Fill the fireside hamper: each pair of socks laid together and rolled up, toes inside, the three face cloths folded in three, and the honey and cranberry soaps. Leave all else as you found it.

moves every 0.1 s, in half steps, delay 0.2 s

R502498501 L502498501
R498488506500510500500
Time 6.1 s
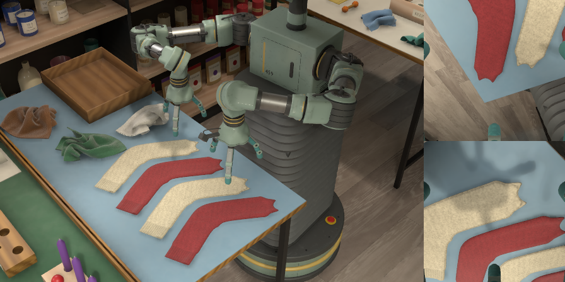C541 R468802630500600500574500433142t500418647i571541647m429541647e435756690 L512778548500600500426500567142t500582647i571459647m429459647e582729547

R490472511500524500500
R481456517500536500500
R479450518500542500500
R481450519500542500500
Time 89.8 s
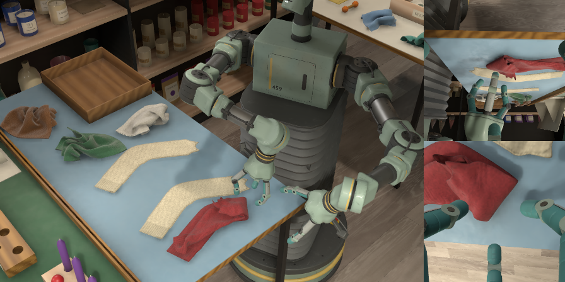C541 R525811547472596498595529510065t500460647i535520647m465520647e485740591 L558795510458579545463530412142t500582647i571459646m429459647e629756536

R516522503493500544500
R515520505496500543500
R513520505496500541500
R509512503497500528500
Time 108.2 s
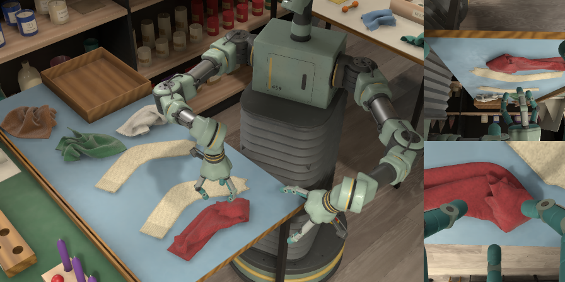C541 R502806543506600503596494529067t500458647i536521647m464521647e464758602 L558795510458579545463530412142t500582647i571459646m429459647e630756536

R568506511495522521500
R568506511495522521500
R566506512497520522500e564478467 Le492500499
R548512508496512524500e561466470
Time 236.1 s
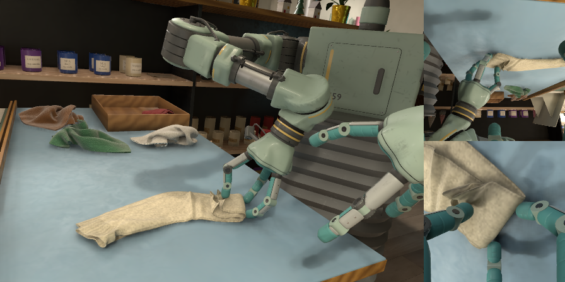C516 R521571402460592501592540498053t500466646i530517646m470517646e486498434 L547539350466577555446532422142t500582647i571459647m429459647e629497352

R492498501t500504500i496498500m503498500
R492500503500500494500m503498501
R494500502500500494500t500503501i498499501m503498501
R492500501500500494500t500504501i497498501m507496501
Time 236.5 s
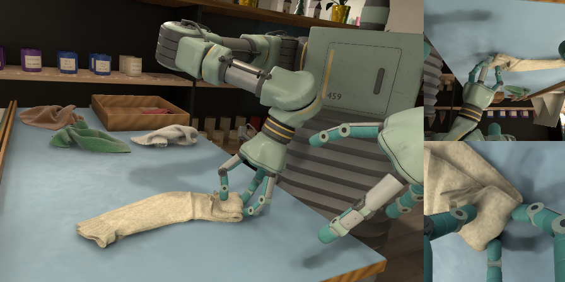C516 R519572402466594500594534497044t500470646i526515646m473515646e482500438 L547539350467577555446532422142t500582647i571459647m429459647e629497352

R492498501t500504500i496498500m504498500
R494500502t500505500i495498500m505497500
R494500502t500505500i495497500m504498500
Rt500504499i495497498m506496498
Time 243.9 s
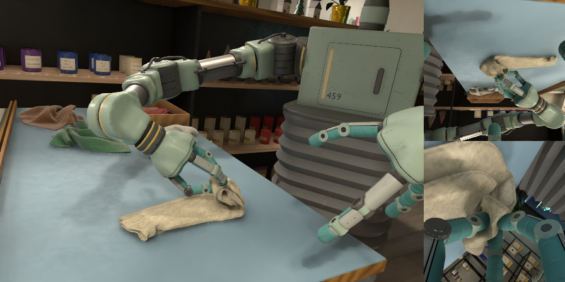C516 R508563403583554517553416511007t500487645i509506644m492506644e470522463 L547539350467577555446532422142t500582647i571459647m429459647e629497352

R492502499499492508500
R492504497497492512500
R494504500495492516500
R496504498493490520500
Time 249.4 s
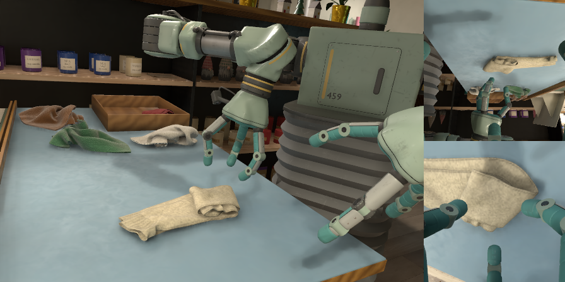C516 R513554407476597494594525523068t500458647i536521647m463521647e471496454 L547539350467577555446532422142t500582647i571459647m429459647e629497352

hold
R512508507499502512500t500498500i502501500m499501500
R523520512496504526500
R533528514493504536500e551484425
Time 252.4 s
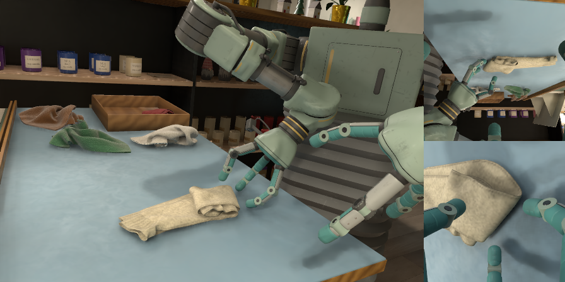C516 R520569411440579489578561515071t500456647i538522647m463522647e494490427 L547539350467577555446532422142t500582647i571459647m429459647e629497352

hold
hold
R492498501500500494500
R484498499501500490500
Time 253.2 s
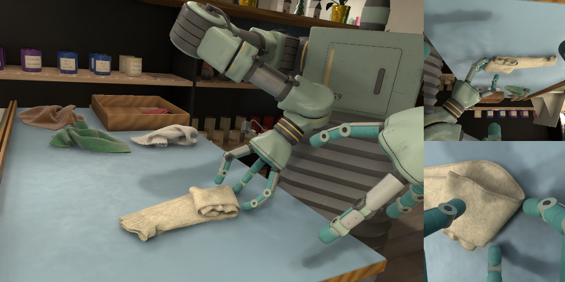C516 R518570410443582489580558516071t500456647i538522647m463522647e490491430 L547539350466577555446532422142t500582647i571459647m429459647e629497352

R490500499501500492500t500504499i494497498m506497498
R490500499501500492500t500504500i496498500m504498500
R490500499500500494500t500505500i496498500m504498500
R490500499502500494500t500504500i497498500m503498500
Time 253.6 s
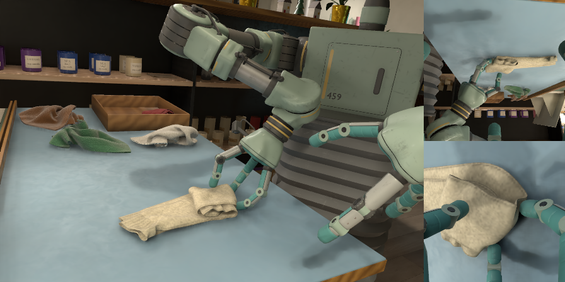C516 R515571410449586490584552516063t500460647i534520647m466520647e484492436 L547539350467577555446532422142t500582647i571459647m429459647e629497352

R492500499502500494500t500501500i499499500m501499500
R492500499500500494500t500504499i494497499m506497499
R492500501500500494500t500503500i497499500m503499500
R490500501t500504500i496498500m504498500
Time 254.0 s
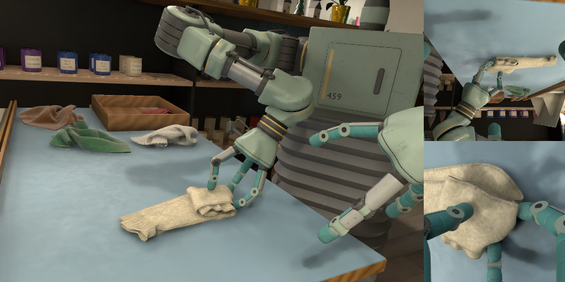C516 R513571409453588491586548517053t500465646i530517646m470517646e481493439 L547539350467577555446532422142t500582647i571459647m429459647e629497352

R492500499500500496500t500503501i497498501m503498501
R492500499500500496500t500508500i493496500m507496500
R492500499500500494500t500502500i498499500m502499500
Rt500506498i492495497m508495497
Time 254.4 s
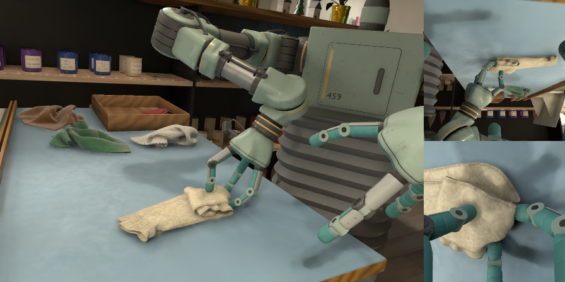C516 R512572409455589491587545517045t500470646i526515646m474515647e479493442 L547539350467577555446532422142t500582647i571459647m429459647e629497352

R496500502t500510497i487492495m513492495
R496498502500500498500t500511496i486492494m514492494
Rt500509497
Rt500507498i493496497m507496497
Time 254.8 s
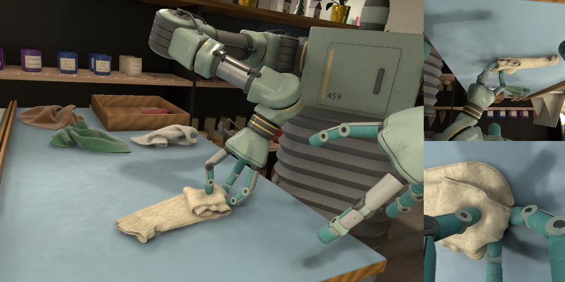C516 R511572409458590491589543517027t500477645i518510645m482511645e477494444 L547539350467577555446532422142t500582647i571459647m429459647e629497352

hold
hold
Rt500505498i495497498m505497498
Ri494496498
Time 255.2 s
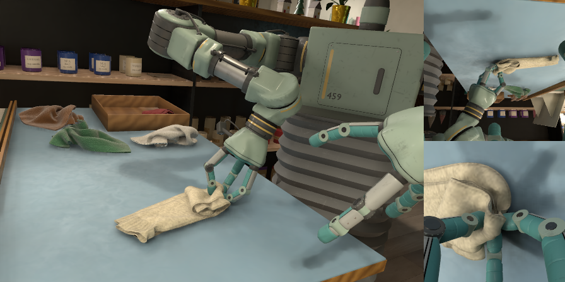C516 R510572409459591491589542517012t500483644i511507642m489506642e477494445 L547539350467577555446532422142t500582647i571459647m429459647e629497352

Rt500505498m506497498
Rt500506498
Rm506497498
Rt500506498i494496497
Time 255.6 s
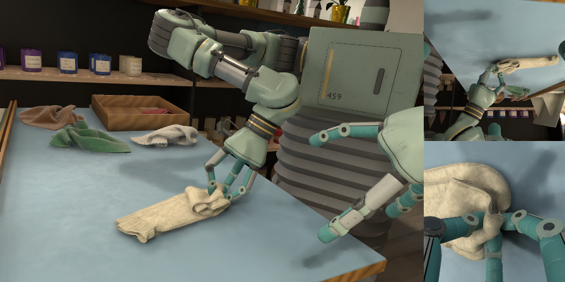C516 R510572409459591491589542517010t500484644i510506643m490506642e477494445 L547539350467577555446532422142t500582647i571459647m429459647e629497352

Rt500506498i493496497m506496497
Rt500507498m507496497
hold
Ri492496496
Rt500508497i492495496m508495496
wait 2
R504494504503498492500i491495496
R507486511505494480500t500508496
R511478517508490469500m508495496
R511476521509488465500t500509496
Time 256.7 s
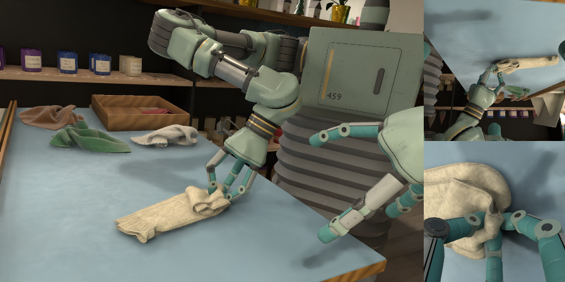C516 R510572409459591492589542518009t500485645i510506644m491506643e476494445 L547539350467577555446532422142t500582647i571459647m429459647e629497352

R511476519511488463500i492494495m509495496
R511476517511488465500
R511476513511490465500m509495495
R511478509510492467500i491494495e483502537
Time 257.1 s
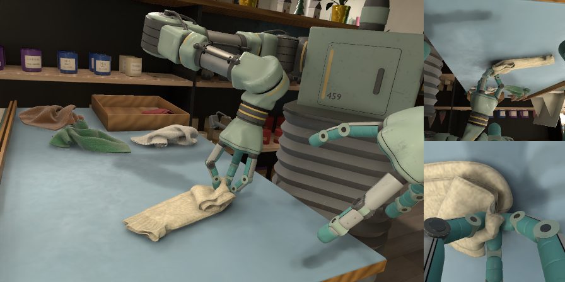C516 R513568412479598495594522526008t500486645i509506644m491505644e470495456 L547539350467577555446532422142t500582647i571459647m429459647e629497352

R510482505510494467500
R510484503510494469500
R510486503510494469500
R510484503512494469500
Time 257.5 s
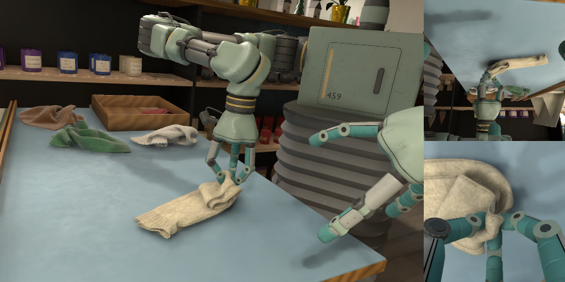C516 R515565414501600501595499532008t500486645i509506645m491505644e467496464 L547539350467577555446532422142t500582647i571459647m429459647e629497352

R510484503512494469500
R508484503512494469500
R510486505510494469500
R510484503510492469500
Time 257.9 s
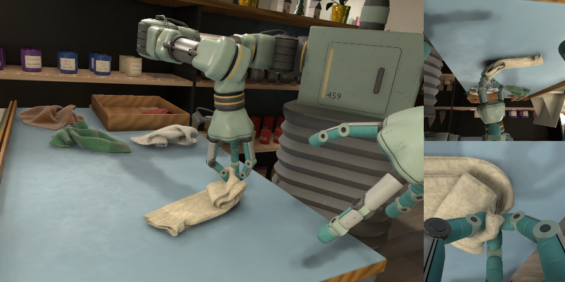C516 R517562414520598508591478534007t500486645i509506645m491505644e465498467 L547539350467577555446532422142t500582647i571459647m429459647e629497352

R506486502512492469500
R500488498514492469500
R496490498516492467500
R494490496516492467500
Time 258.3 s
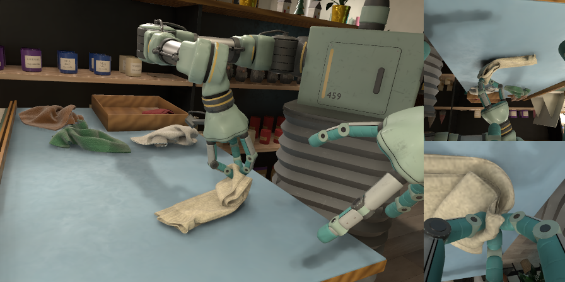C516 R519560415538591516583458536007t500486645i509506645m491505644e465500468 L547539350467577555446532422142t500582647i571459647m429459647e629497352

R494490496516492467500
R494490496516492467500
R494490496516492467500
R494490496516492467500
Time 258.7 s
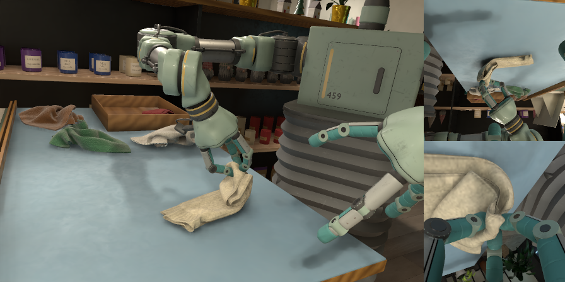C516 R518558414555579528571438535007t500486645i509506645m491506644e466503465 L547539350467577555446532422142t500582647i571459647m429459647e629497352

R496492498512494475500
R500494500507496486500
hold
R502496502
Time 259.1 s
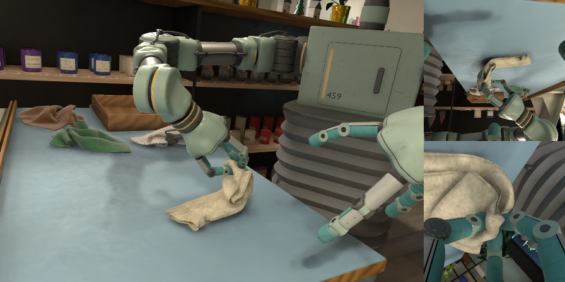C516 R517556413568563538555422531007t500487645i509506645m491506644e468506460 L547539350467577555446532422142t500582647i571459647m429459647e629497352

hold
hold
R494498496500498498500
R487498489502496496500
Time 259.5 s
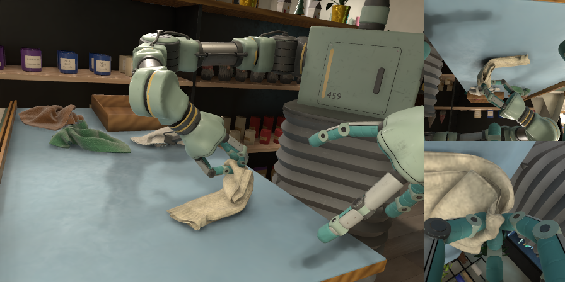C516 R517556413569561539553421530007t500487645i509506645m491506644e468506460 L547539350467577555446532422142t500582647i571459647m429459647e629497352

R481496485502494496500
R481496485502494496500
R481496485502492496500
R481496485502492496500
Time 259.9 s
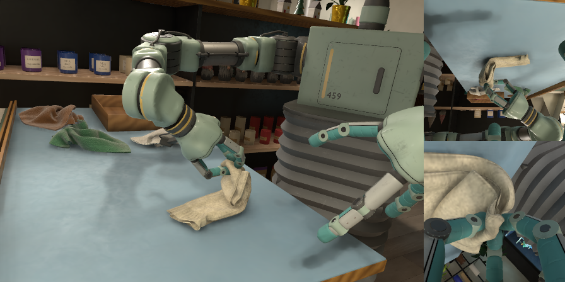C516 R515556412569560541551420531007t500487645i509506645m491506644e470505457 L547539350467577555446532422142t500582647i571459647m429459647e629497352

R481498485500494500500
R479500482498496504500
R479502482495496508500
R477504482495496510500
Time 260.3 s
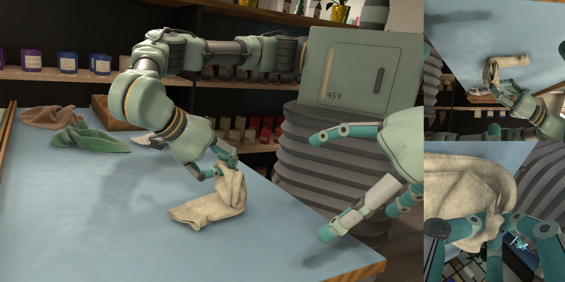C516 R511556409568558544548418532007t500487645i509506645m491506644e473504451 L547539350467577555446532422142t500582647i571459647m429459647e629497352

R479504482495496510500
R479504482493496508500
R481506485491496509500
R483508487491496513500
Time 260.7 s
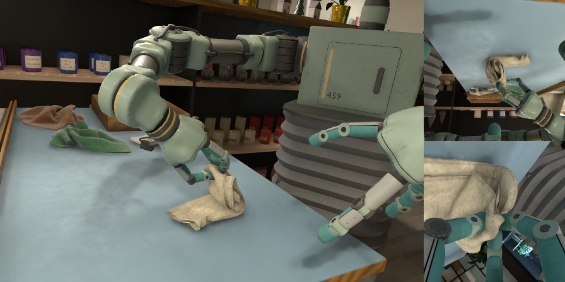C516 R507557405565562545551421534007t500487645i509506645m491506644e475502447 L547539350467577555446532422142t500582647i571459647m429459647e629497352

R483510487489496515500
R485510485489496515500
R485510485489498515500
R485510487489498515500
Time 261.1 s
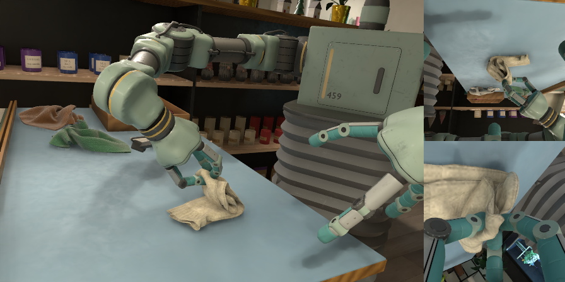C516 R502559402559569543556428540007t500487645i509506645m491505644e477501445 L547539350467577555446532422142t500582647i571459647m429459647e629497352

R485512489487498517500
R485514489487498517500
R487516489487500517500
R487516491487500517500
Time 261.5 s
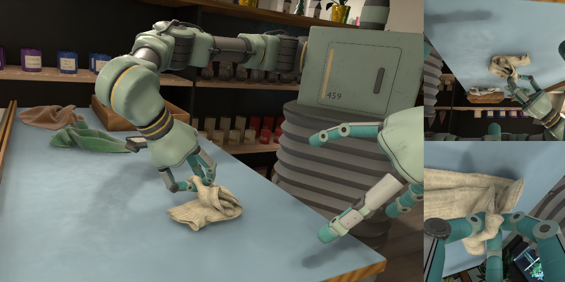C516 R499562399551577538562436546007t500487645i508506645m491505644e477500445 L547539350467577555446532422142t500582647i571459647m429459647e629497352

R492510493
R498502498496500506500m509495495
hold
hold
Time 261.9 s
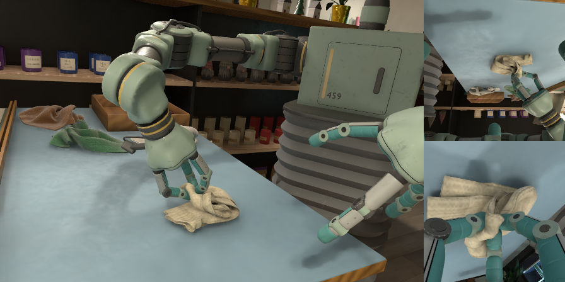C516 R496565396543584533567446551007t500486645i508506645m491505644e475500447 L547539350467577555446532422142t500582647i571459647m429459647e629497352

hold
hold
hold
R502496504
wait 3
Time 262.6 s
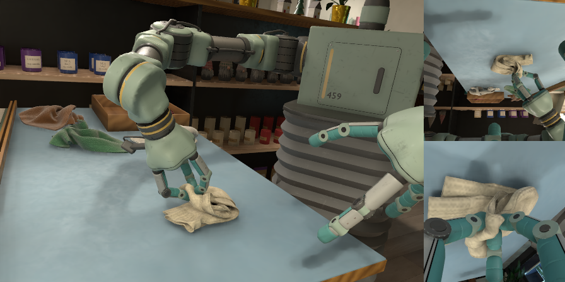C516 R496565396542585532568447551007t500486645i508506645m491505644e475500447 L547539350467577555446532422142t500582647i571459647m429459647e629497352

R502498502
R500500500
R498504498498500502500
R498506498498500504500
R498506498496500504500
R498506498
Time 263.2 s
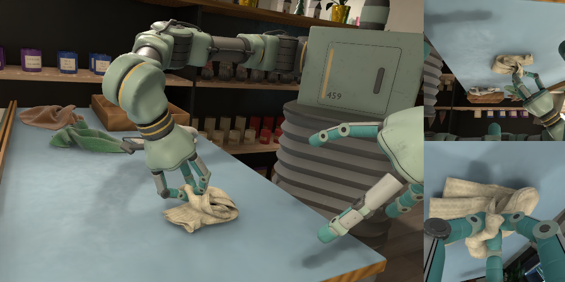C516 R495566396542585532568448551007t500486645i508506645m491505644e476500447 L547539350467577555446532422142t500582647i571459647m429459647e629497352

R496506498498500502500
R498504500
Rt500509496
hold
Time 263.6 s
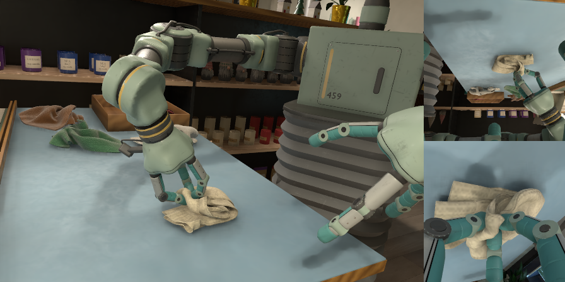C516 R494567395540586530569449552007t500486645i508506644m491505644e476501446 L547539350467577555446532422142t500582647i571459647m429459647e629497352

hold
R502498502493500512500t500507497i493494496m508495496
R500496500484500521500t500502499i499498499m502499499
R500496500480500527500t500496500i506502501m495503501
R498494500478500527500t500494501i508504502m492504502
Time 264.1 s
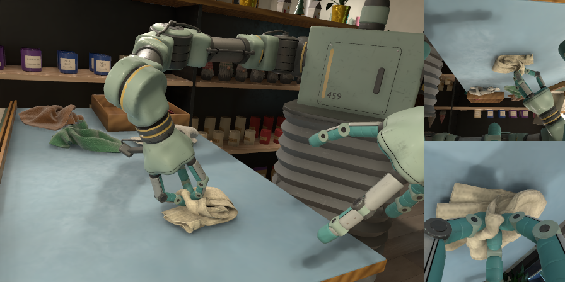C516 R494568395537588529571453553007t500486646i509506645m491505644e475501447 L547539350467577555446532422142t500582647i571459647m429459647e629497352

R500496500480500527500t500490501i513506502m487507502
R500496502480500525500t500490501i512506502
R504498502482500525500t500495500i506503500m494503501
R502498502482500525500t500498500i503502500m497502501
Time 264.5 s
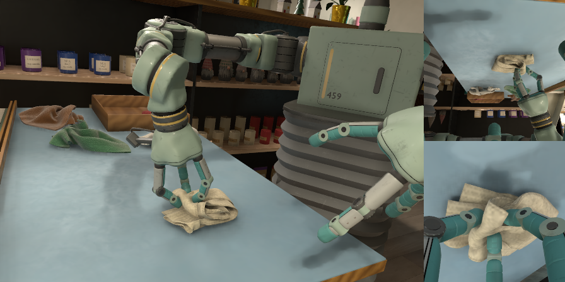C516 R493568394521596516577473558027t500477647i518511647m482511646e472498453 L547539350467577555446532422142t500582647i571459647m429459647e629497352

R504498502480500527500t500496500i503502500m496503500
R502498502480500527500m496502500
R504496502478500527500
R502496502480500527500
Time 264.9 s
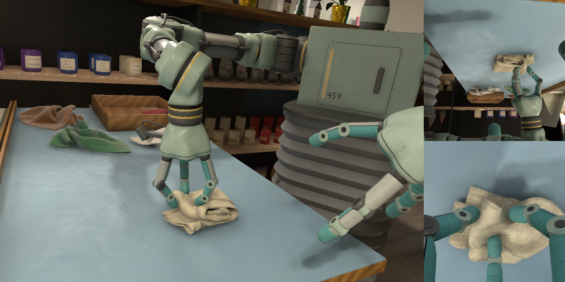C516 R493568394508599506579490560037t500473647i523513647m477513647e469497457 L547539350467577555446532422142t500582647i571459647m429459647e629497352

R502496502485500519500
hold
R502498502
hold
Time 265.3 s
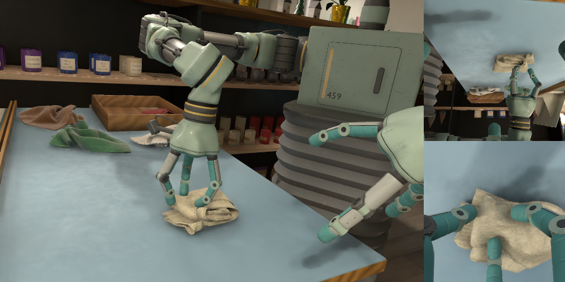C516 R492567394491599493579511560043t500470647i525515647m475515647e468496460 L547539350467577555446532422142t500582647i571459647m429459647e629497352

hold
R502478502t500496500i504502500m496502500
R504458502t500497500i503502500m497502500
R510444507498498502500t500489500i510506500m490506500
R517446515498498504500t500489500i510506500m490506500
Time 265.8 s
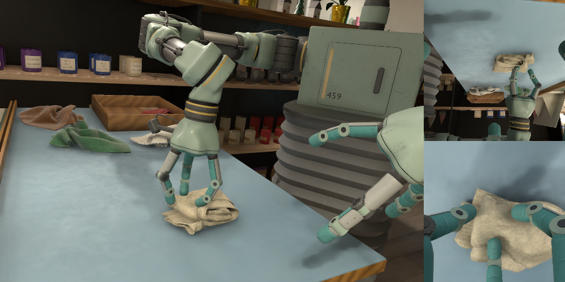C516 R493566394491599493579511560047t500468647i527516647m473516647e468495460 L547539350467577555446532422142t500582647i571459647m429459647e629497352

R523450520498500506500
R523452520498500506500
R523452518496500506500m498501500
R521454518
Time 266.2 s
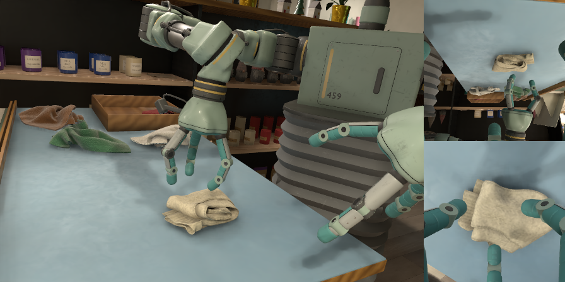C516 R495557396489599492579514560069t500457647i537521647m463521647e468490462 L547539350467577555446532422142t500582647i571459647m429459647e629497352

R517466513498500502500
hold
hold
hold
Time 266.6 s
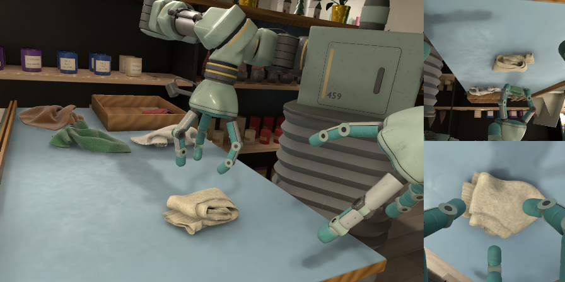C516 R498550398487599490578517560071t500456647i538522647m462522647e468485463 L547539350467577555446532422142t500582647i571459647m429459647e629497352

hold
hold
R502500502500516500500t500492500i507504500m493504500
R502502500500530498500t500484500i514508500m486508500
R502504500498540496500t500477500i520512500m480512500
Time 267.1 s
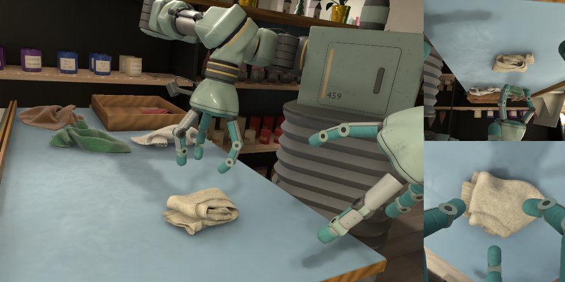C516 R498550398487599490578517560071t500456647i538522647m462522647e468485463 L547539350467577555446532422142t500582647i571459647m429459647e629497352

R502504498498542496500t500474499i523513499m477513499
R502504500498542496500t500478499i521512499m479512499
R502504500498542496500t500486500
R502504500498542494500
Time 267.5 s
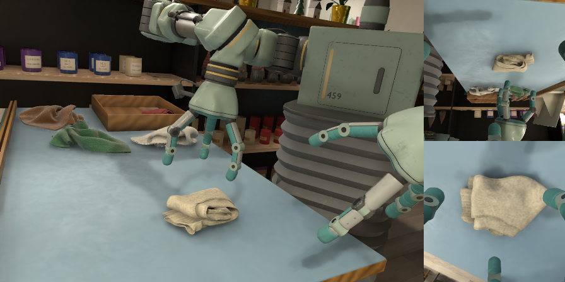C516 R499551398487599493591515539125t500428647i561535647m439535647e468486462 L547539350467577555446532422142t500582647i571459647m429459647e629497352

R502504500498542494500t500497500
R502506500500542496500t500499499
R502506500500542496500
R502504498498542496500
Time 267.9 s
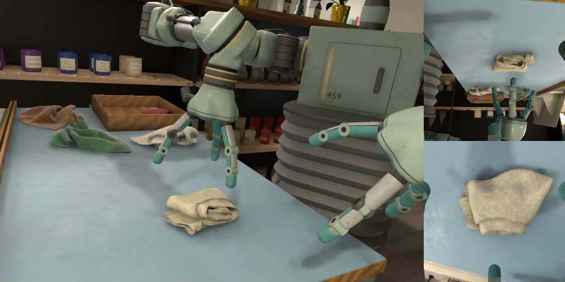C516 R499552398489599495598512513142t500418647i571541647m429541646e468489461 L547539350467577555446532422142t500582647i571459647m429459647e629497352

R502504498498542496500
R502504500498542496500
R502504500498542496500
R502504500498542494500
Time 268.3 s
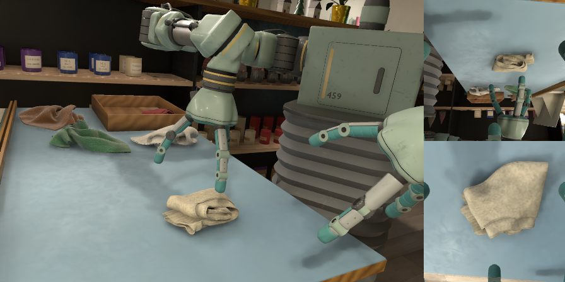C516 R499554398490599498599509487142t500418646i571541647m429541646e469492460 L547539350467577555446532422142t500582647i571459647m429459647e629497352

R502506500500542494500
R502504500500542496500
R502506500500542496500
R502504500498542496500
